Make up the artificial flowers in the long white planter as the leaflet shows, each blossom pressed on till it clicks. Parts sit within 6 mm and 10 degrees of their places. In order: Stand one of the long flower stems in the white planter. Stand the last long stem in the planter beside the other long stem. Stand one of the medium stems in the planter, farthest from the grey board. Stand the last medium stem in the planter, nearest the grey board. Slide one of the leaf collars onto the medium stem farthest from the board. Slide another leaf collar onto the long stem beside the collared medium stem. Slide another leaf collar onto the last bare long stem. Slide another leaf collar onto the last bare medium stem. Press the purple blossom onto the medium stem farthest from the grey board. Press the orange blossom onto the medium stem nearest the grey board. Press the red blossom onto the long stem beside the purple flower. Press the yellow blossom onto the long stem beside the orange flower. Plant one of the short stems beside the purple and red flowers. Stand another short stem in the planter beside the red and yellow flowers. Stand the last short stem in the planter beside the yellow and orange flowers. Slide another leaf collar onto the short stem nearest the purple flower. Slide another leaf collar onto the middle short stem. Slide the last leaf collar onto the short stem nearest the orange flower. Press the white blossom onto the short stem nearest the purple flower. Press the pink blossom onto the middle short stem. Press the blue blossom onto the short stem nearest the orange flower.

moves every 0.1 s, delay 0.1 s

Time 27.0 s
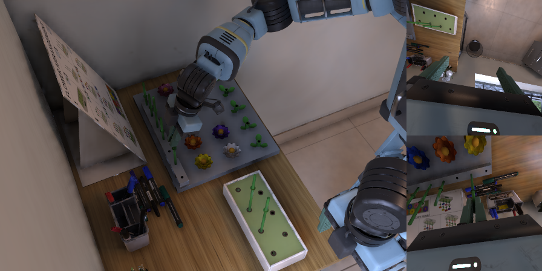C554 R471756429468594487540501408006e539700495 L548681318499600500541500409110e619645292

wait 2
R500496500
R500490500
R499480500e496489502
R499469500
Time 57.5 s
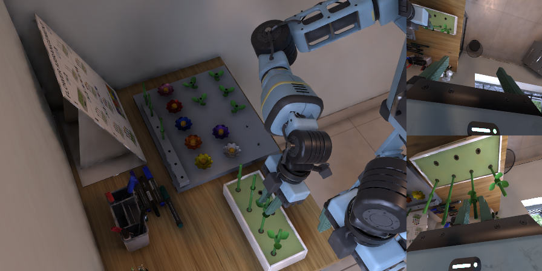C554 R528747376468594487539501408021e536699459 L548681318499600500541500409110e619645292

R501498501
R510489505
R520479511
R522479523500502500500
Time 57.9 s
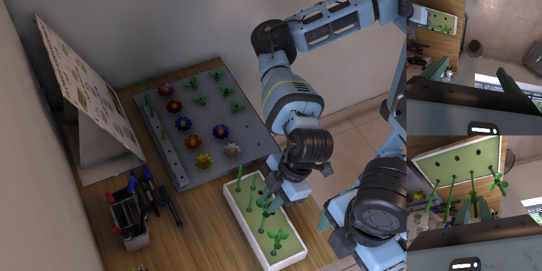C554 R531744377468594487539501408021e536698461 L548681318500600500541500409110e619645292

R519487535500503500500
R511498546500504500500
R503506552501504499500e500501548
R497514554501505499500e503501553
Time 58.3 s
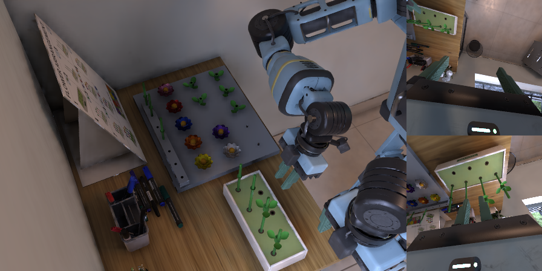C554 R538739394467594488535500406021e535699476 L549681318499600500541501409110e619645292

R493519553500506500500e507502555
R490523552500506500500
R487523550501506500500
R486524549501506500500
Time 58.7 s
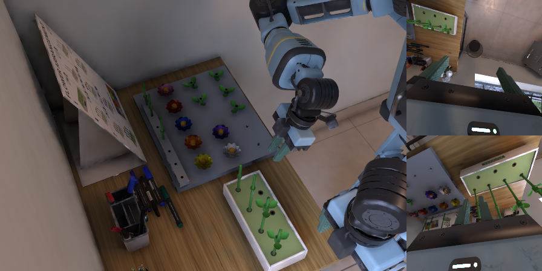C554 R534748417466594491527500404021e540700500 L548681318499600500541500409110e619645292

R486525548500506500500
R487524549500507500500
R487523549500507500500e521487541
R488522550500506500500e522484538
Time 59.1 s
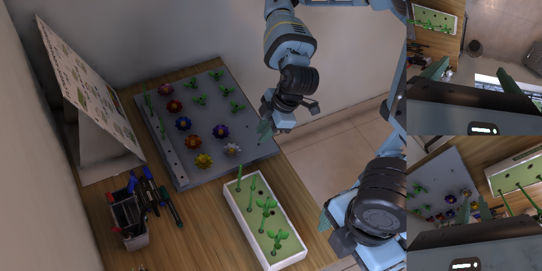C554 R529758439466594495518501402021e550696520 L548681318499600500541500409110e619645292

R488522550500506500500e523484535
R488523550500506500500e522484531
R488522550500505500500
R488523550500505500500
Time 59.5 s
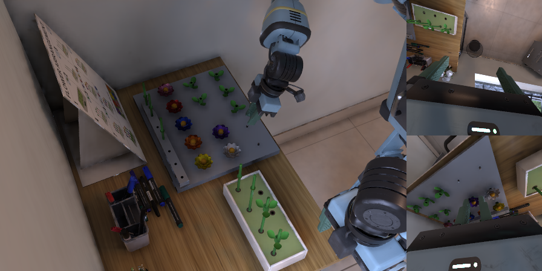C554 R523768461465594498509501400021e559689534 L548681318499600500541500409110e619645292

R487523548500505500500
R490520541500503500500
R493514531500502500500
R496507517
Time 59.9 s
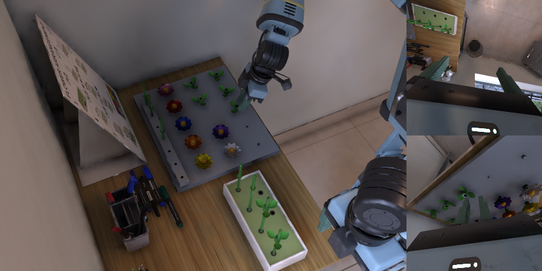C554 R519777480465594500503501400021e566685540 L548680318499600500541500409110e619645292

R498502505
hold
R500500500
R500501500
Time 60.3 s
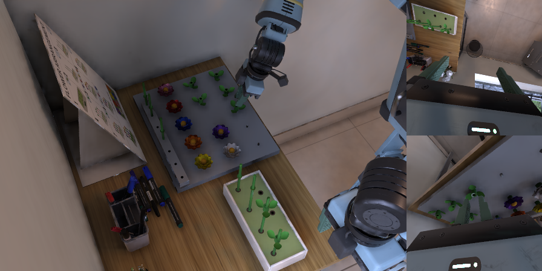C554 R518778483465594500503501400021e566684540 L548681318499600500541500409110e619645292

R499507500500501501500
R497513499
R497514499
R498511499
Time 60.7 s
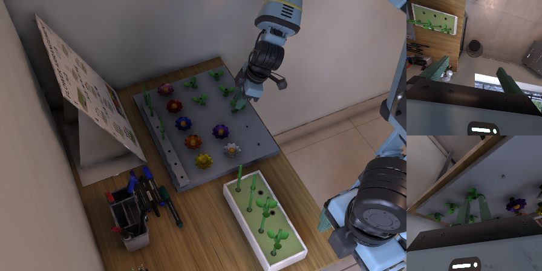C554 R517783483464593500502501400021e565687539 L548681318500600500541500409110e619645292

R499506500
hold
hold
R501500500500500500479
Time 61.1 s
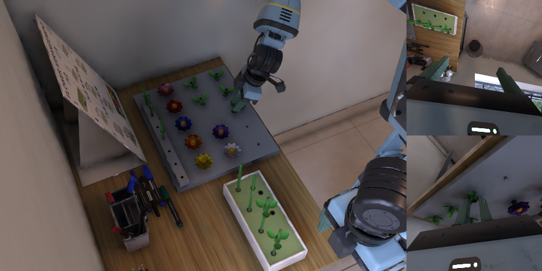C554 R517784483464593500502501400021e565688538 L549680318499600500541500409110e619645292

hold
hold
hold
hold
R500493500
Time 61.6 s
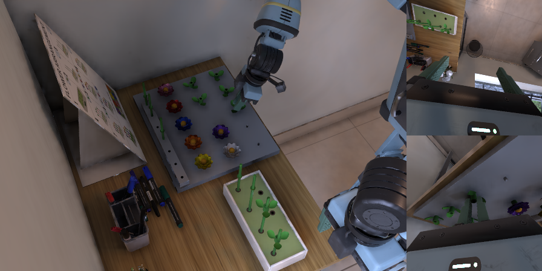C554 R517784483464593500502501400013e565688538 L548681318499600500541500409110e619645292

R499485499
R500473491500498500500
R501463480500497500500
R501462469500496500500
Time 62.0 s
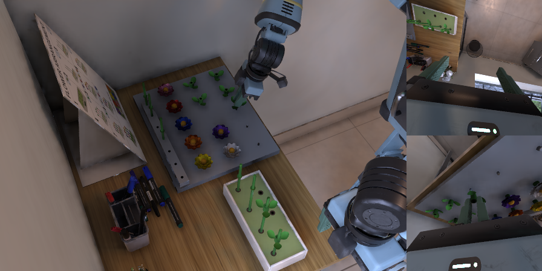C554 R517773479464593499504501400013e565684540 L549680318499600500541500409110e619645292

R502467461500495500500
R502471456500495500500e481507483
R502473455500495500500
R502475454500494500500
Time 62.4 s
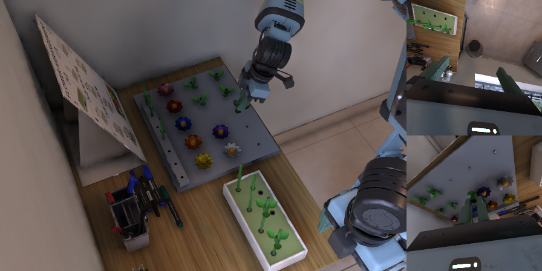C554 R518760460464593496512501401013e558687533 L548681318500600500541500409110e619645292

R503476454500494500500
R503476454500494500500
R503475453500493500500
R502475453500493500500e475504462
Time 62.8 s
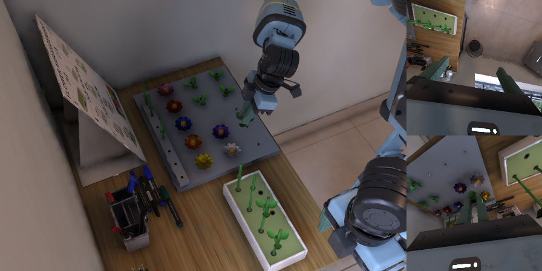C554 R519749440465593493521501402013e548692520 L548680318500600500541500409110e619645292

R502476453500494500500e476501459
R503476453500494500500
R503476453500494500500
R503477454500494500500
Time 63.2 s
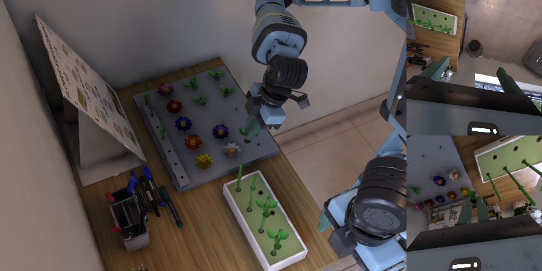C554 R520738419466594490530501405013e538692501 L548680318499600500541500409110e619645292

R503476454500495500500
R503475453500495500500
R502476454499495500500e491488455
R502481462
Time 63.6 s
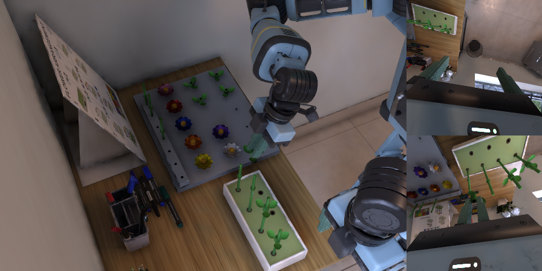C554 R521728398467594487538501407013e532689481 L548681318500600500541500409110e619645292

R502486472500498500500
R502493485500498500500
hold
hold
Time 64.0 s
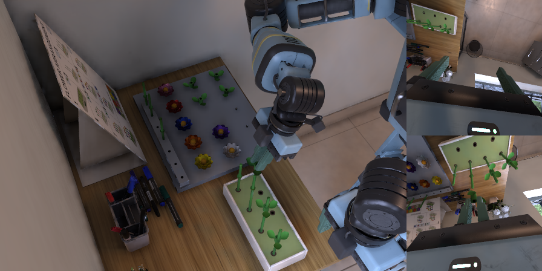C554 R522724391468594486540500408013e531687473 L548681318500600500541500409110e619645292

hold
R499511500
R498521500500501500500
R499522500
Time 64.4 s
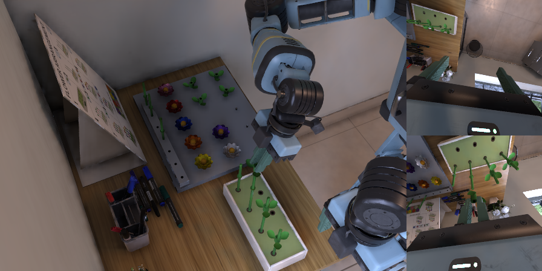C554 R521728391468594487539500408013e532689474 L549681318499600500541500409110e619645292

R500519500
R500520501
R500523501
R500525500
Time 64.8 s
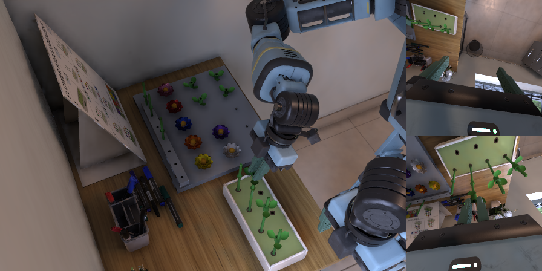C554 R521737391467594487539500408013e533694474 L549680318499600500541500409110e619645292

R500526500
R500520500e502506501
R501513500
R500505500
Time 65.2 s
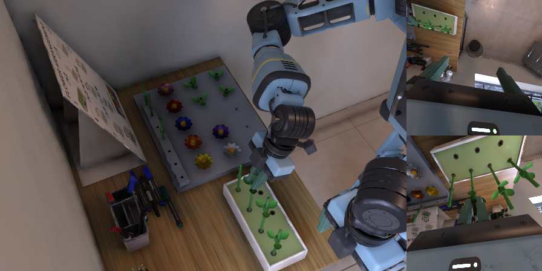C554 R521746391467594487539501408013e535697475 L548681318499600500541500409110e619645292

hold
hold
R500500500
R500500500500500500510
R500500500500500500508
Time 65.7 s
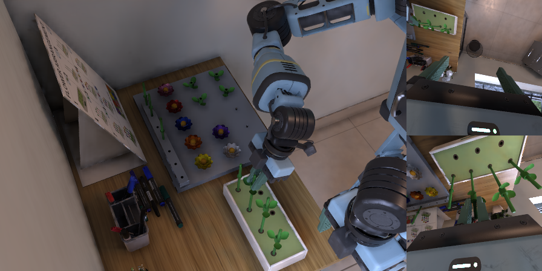C554 R521747391467594487539500408013e535698475 L548681318499600500541500409110e619645292

hold
hold
R502498501
R512488506
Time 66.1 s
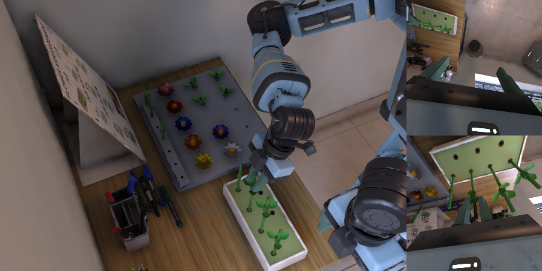C554 R521747391467594487539501408021e535698475 L548681318499600500541500409110e619645292

R520479512500501500500
R519479524500506500500
R513487535501511500500
R503497545501515500500
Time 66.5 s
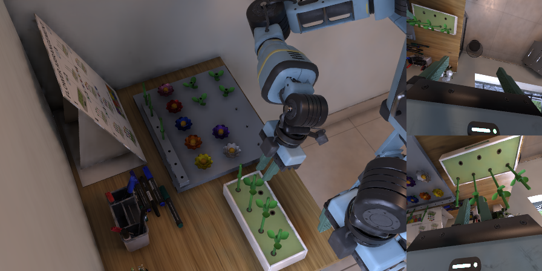C554 R528739399466593488533500406021e535696482 L549680318499600500541501409110e619645292

R494505551500517499500e506498542
R488512550500518499500e509498542
R485515545500519500500
R482516539500519500500
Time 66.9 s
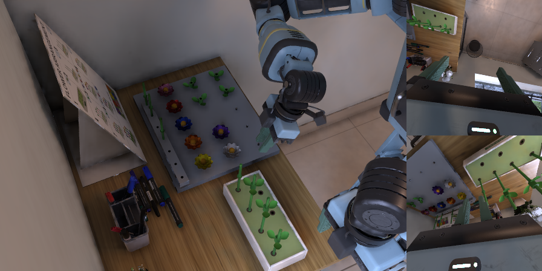C554 R526742420465594497508500400021e539696499 L548680318499600500541500409110e619645292

R482518535500519500500
R481519533500518500500
R481519531501518500500
R482518530501519500500
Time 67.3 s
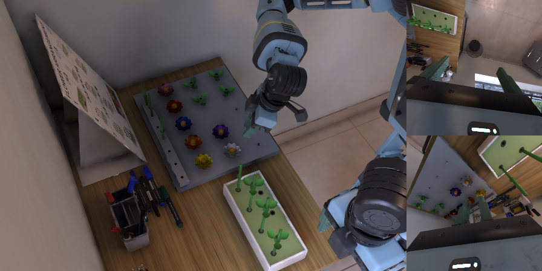C554 R518750435465594507480500402021e543697509 L548681318499600500541500409110e619645292

R483517529500519500500e506499513
R483517530500518500500e506497513
R484516530500518500500
R485516532500518500500
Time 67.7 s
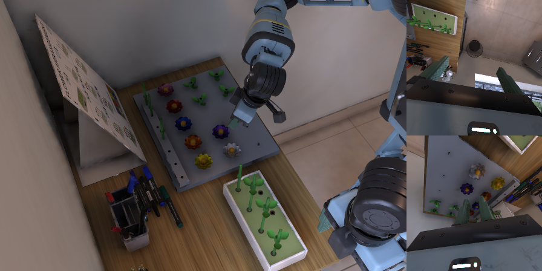C554 R511757449469594517453500412021e546697514 L548680318499600500541500409110e619645292

R485516533500518500500
R483516534500519500500
R483518535500519500500
R482519538500518501500
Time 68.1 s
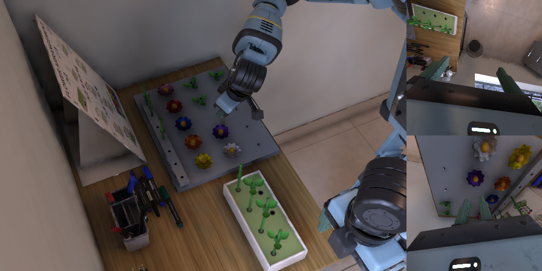C554 R504764464475594525430500429021e549697519 L549681318499600500541500409110e619645292

R481520540500518501500
R478522542500518500500e503499505
R478523541500517500500
R481518534500513501500
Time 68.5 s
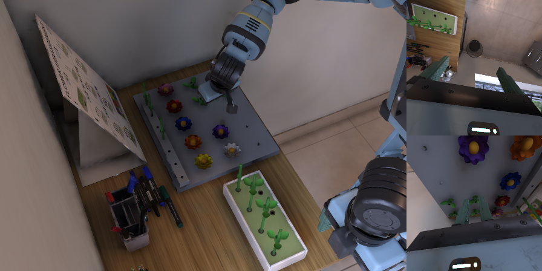C554 R495774482483594530413500451021e551698521 L549681318499600500541500409110e619645292

R487513524500509501500
R493507513500505500500
hold
hold
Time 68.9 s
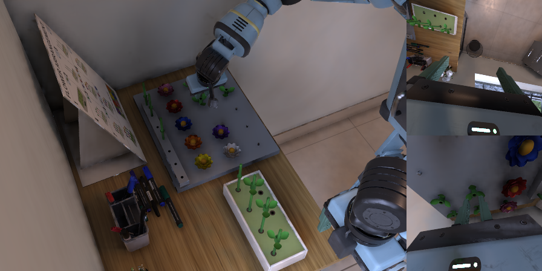C554 R490779491486594532408500461021e551699521 L549680318499600500541500409110e619645292

hold
R500506501
R499513501
R499514501
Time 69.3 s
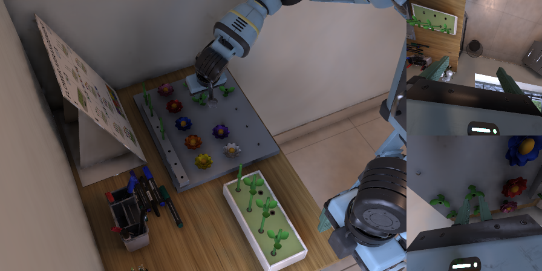C554 R490780491486594532408500461021e551700520 L549680318499600500541500409110e619645292

R499510501
R499506501
hold
hold
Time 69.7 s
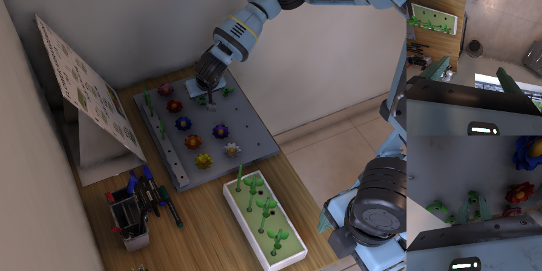C554 R490784491486594532408500461021e551702519 L548681318499600500541500409110e619645292

hold
R500500500500500500479
hold
hold
hold
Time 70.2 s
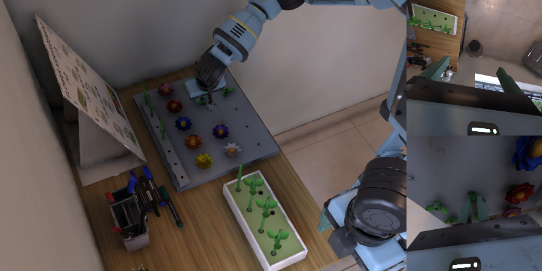C554 R490784491486594532408500461013e551702519 L548681318499600500541500409110e619645292

R500496500
R500488500
R502477495500496500500
R505468485500489500500
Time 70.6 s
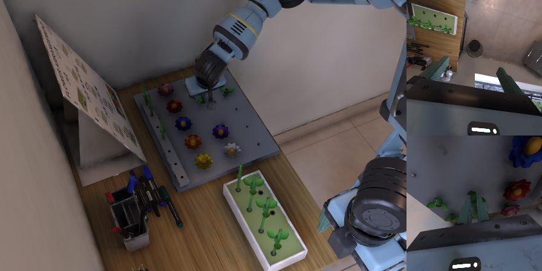C554 R490779490485594532409499459013e552699521 L548681318500600500541500409110e619645292

R507465475500484500500
R509469468500483500500e496489501
R510475465501482500500e494492497
R510480465501482499500
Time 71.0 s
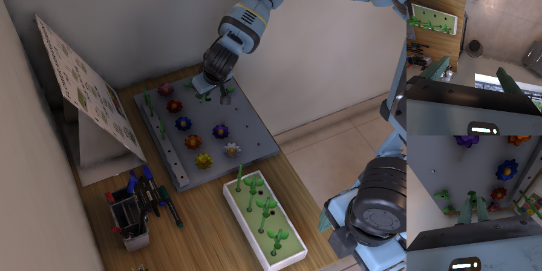C554 R494765477477593527422499437013e551694522 L549681318499600500541500409110e619645292

R510484466500482499500
R509484467499482500500
R510486469500482500500
R509487470500482500500
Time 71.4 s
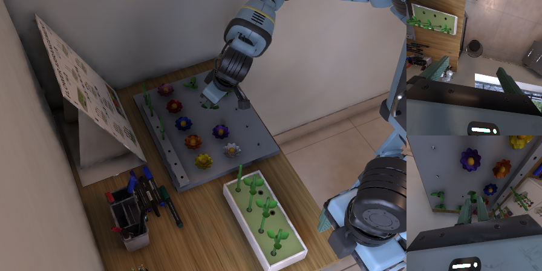C554 R498758463471593520443500418013e548694519 L549680318499600500541500409110e619645292

R508487470500482500500
R508487471500483500500
R509487471500483500500e493497490
R509487471500482500500e493496490
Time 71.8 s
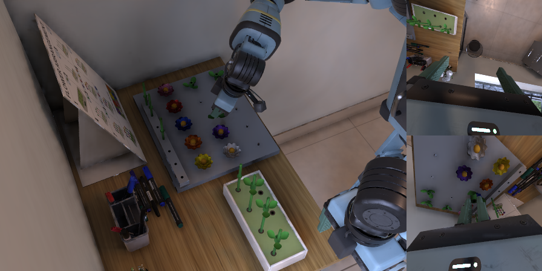C554 R501753450466593512466500406013e546694515 L548681318500600500541500409110e619645292

R509487470500482500500e493497489
R510488470500482499500
R510487469500482499500
R510486468500482500500
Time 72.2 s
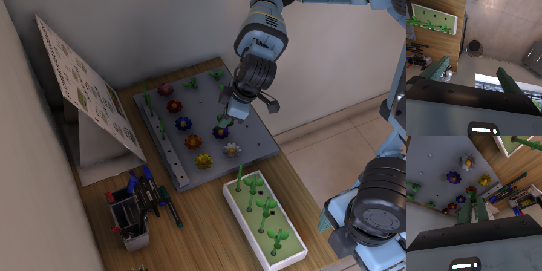C554 R505747436465594503494501400013e542693510 L548681318499600500541500409110e619645292

R511485465500482500500
R512484464500482500500
R512483461500482500500
R513482459500483500500e488494472
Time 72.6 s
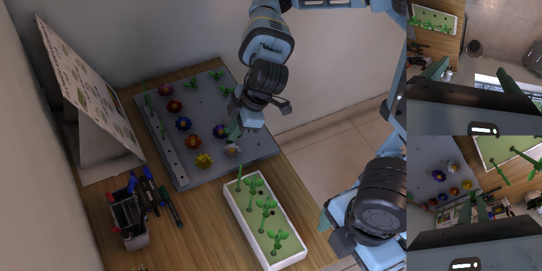C554 R510740420465594493521501402013e538693500 L548681318500600500541500409110e619645292

R513483462500485500500
R511486469499487500500
R507491479499492500500
R503496491
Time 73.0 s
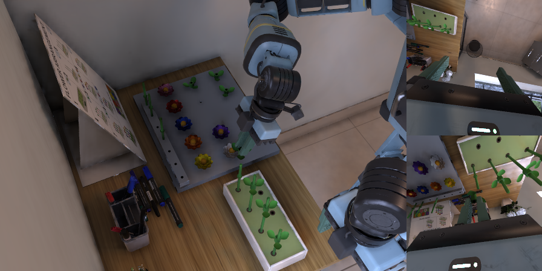C554 R515734406467594487539501408013e534691490 L549681318500600500541500409110e619645292

R500499499500499500500
hold
R500500500
R499506498
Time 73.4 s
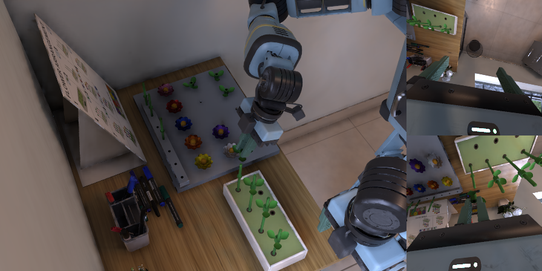C554 R515734406467594486540501408013e534691490 L548680318499600500541500409110e619645292

R498516496
R498522496
R499520498
R499514500
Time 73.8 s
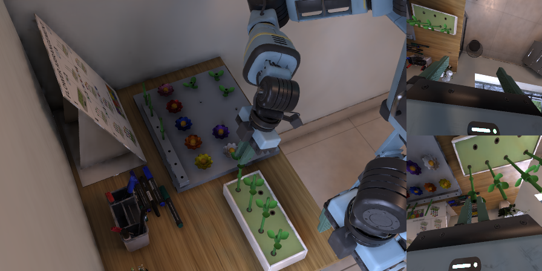C554 R514741405468594487540501408013e535695489 L548681318500600500541500409110e619645292

hold
hold
hold
hold
R501511501
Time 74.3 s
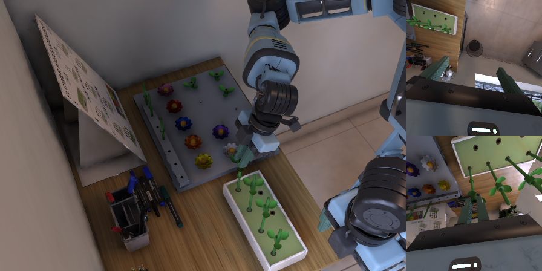C554 R514743405467594486540501408013e535695489 L548680318499600500541500409110e619645292

R501521503
R501526504
R500525503e503507502
R501520502
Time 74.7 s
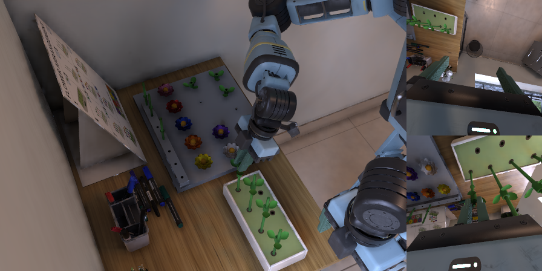C554 R514752406468594487540501408013e537699490 L548681318499600500541500409110e619645292

R500513501
hold
R500502499
hold
